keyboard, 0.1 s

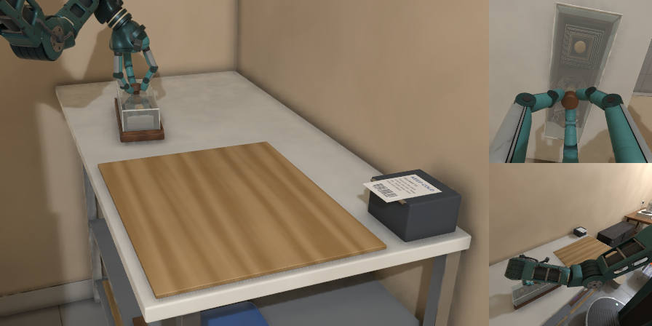R -265 442 1465, 9 100 1, -99 9 10, 21, tips 0 -19 151, 16 9 152, -17 10 152. Camera 541, 1 40 91, 100 -2 0

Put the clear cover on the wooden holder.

> f1 x15 thumb 0 -5 3 index 7 4 5 middle -7 4 5
